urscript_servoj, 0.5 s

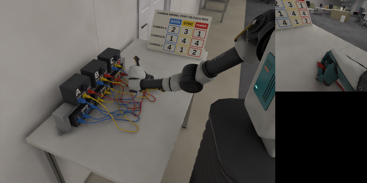R joints 27 24 41 -20 -91 164, 375 -601 -3, 13 -49 -86, -96 -26 0, 6, tips 18 31 106, 18 61 108, 6 43 74, -10 40 66, -21 39 60. Torso joints 452. Base. Camera 336 402 722, 9 -78 -62, -99 -12 1
servoj([0.4739, 0.4122, 0.7070, -0.3544, -1.5946, 2.8555])
rq_move(238)
set_thumb([0.018, 0.031, 0.106])
set_index([0.018, 0.061, 0.108])
set_middle([0.006, 0.043, 0.074])
set_ring([-0.010, 0.040, 0.066])
set_little([-0.021, 0.039, 0.060])
set_torso([0.452])
set_base([0.000, 0.000, 0.0000])

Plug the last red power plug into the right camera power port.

servoj([0.4740, 0.4118, 0.7035, -0.3554, -1.5931, 2.8567])
rq_move(255)
set_thumb([0.018, 0.036, 0.104])
set_index([0.019, 0.055, 0.105])
set_middle([0.006, 0.043, 0.072])
set_ring([-0.010, 0.040, 0.063])
set_little([-0.020, 0.039, 0.057])
